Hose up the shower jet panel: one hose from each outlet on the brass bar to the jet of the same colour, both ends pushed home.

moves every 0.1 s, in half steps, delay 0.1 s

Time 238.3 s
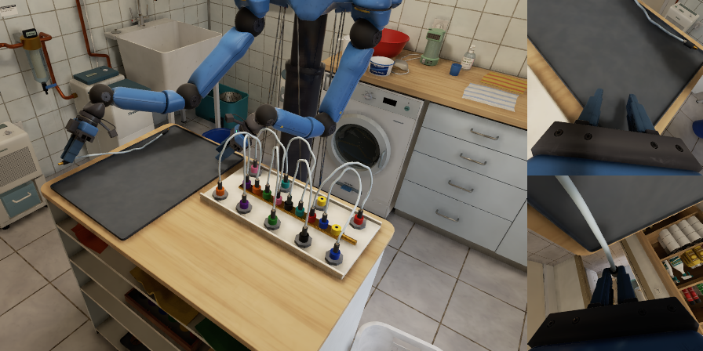C537 R358679496461566436568474431013e441663581 L472697536429571496494500600043e572687582

R575410493459528453500 L500498500
R583414495460526448500
R588420496461524446500
R593422499461522444500
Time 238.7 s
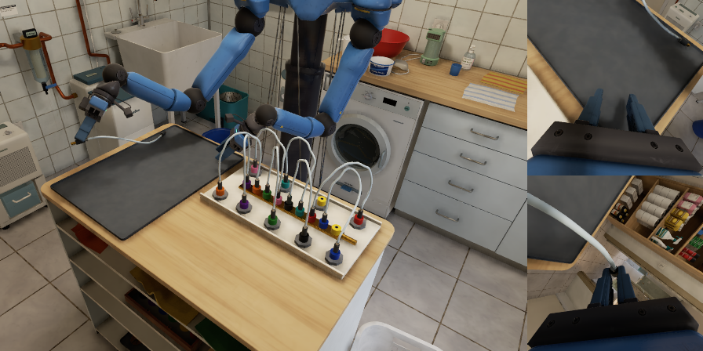C537 R374659494467558425537435434013e445667582 L471697536429571496494500600043e572687582

R596428502462520442500
R599432506466518439500 L499500498
R600436511469516438500
R601440515471512437500 L500498500
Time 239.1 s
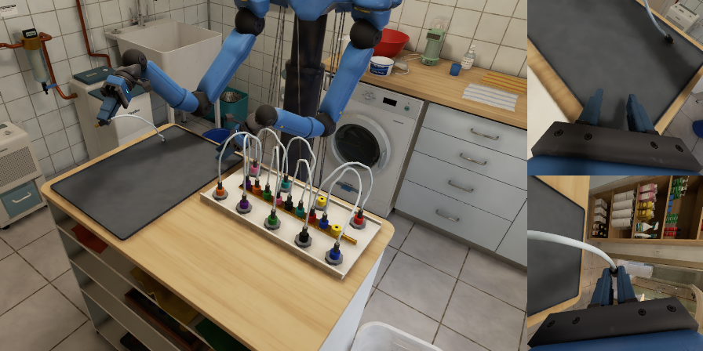C537 R392645495476548416499413450013e450672583 L471697536429571496494500600043e572687582

R602444519473510435500
R601452522477508436500
R586460519484506444500
R569470517488504455500
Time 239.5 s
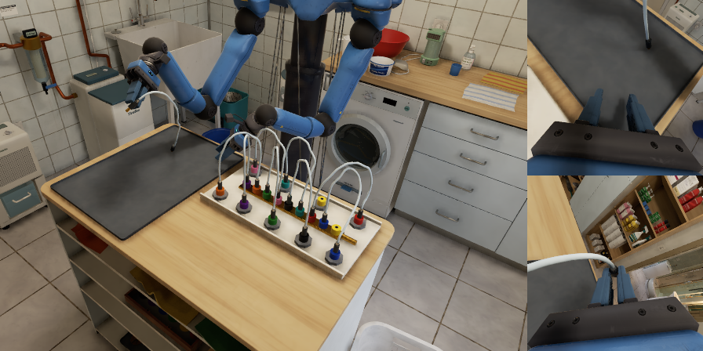C537 R415632499488538408453417471013e455675584 L471697535429571496494500600043e572687582

R547482513492502471500
R527490508495500483500
R513494503
hold
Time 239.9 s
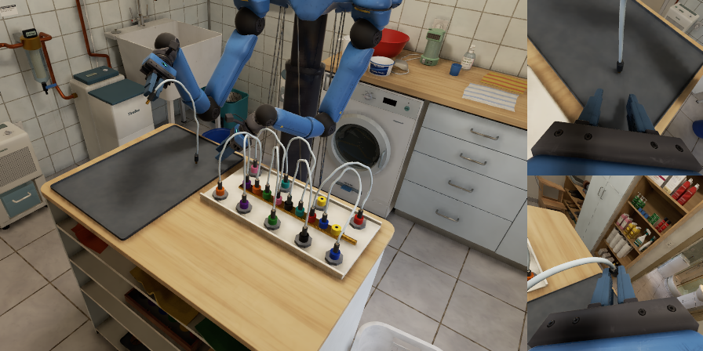C537 R428626502496533406429433479013e457677585 L471697535429571496494500600043e572687582

R500500500499500498500
hold
hold
hold
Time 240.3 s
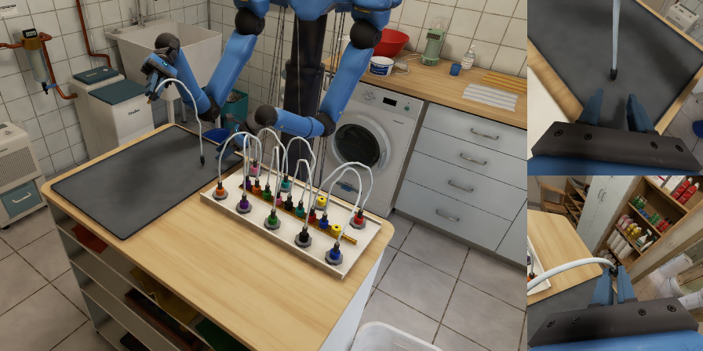C537 R429626502497533406428434479013e457677585 L471697535429571496494500600043e572687582

hold
L481508490505500497500
L460516481511500495490
L448516484509500496500
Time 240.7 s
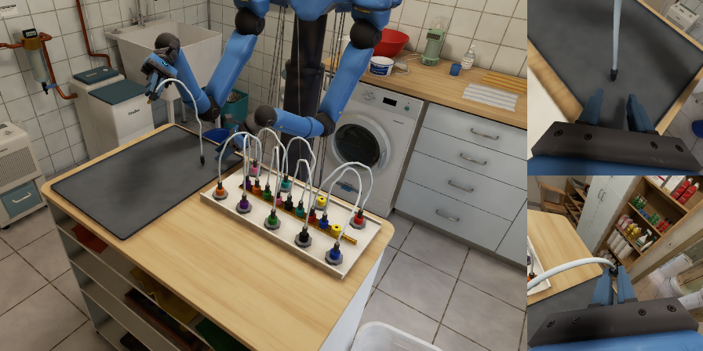C537 R429626502497533406428434479013e457677585 L470698535430571497494498600043e570686580

L449512493501500498482
L462504497
L482500501
L494498502
